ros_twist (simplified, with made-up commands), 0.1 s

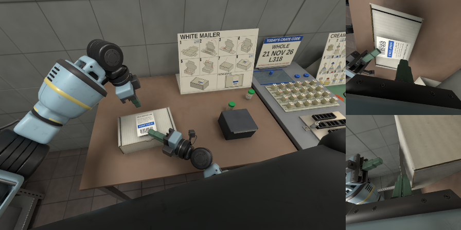R 453 -15 888, 71 70 -7, -5 -5 -100, 0. L 549 15 963, -1 -22 -98, 100 0 -1, 0. Base. Head -15 52. Camera 153 -19 1369, 60 -16 -79, -26 -97 0

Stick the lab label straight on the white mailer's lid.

right_twist: {linear: {x: 0.000, y: 0.000, z: 0.000}, angular: {x: 0.00, y: 0.00, z: 0.00}}
right_gripper: {position: 0.000}
left_twist: {linear: {x: -0.007, y: -0.033, z: -0.162}, angular: {x: 0.00, y: 0.00, z: 0.00}}
left_gripper: {position: 0.000}
cmd_vel: {linear: {x: 0.000, y: 0.000}, angular: {z: 0.00}}
head: {pan: 0.00, tilt: 0.00}
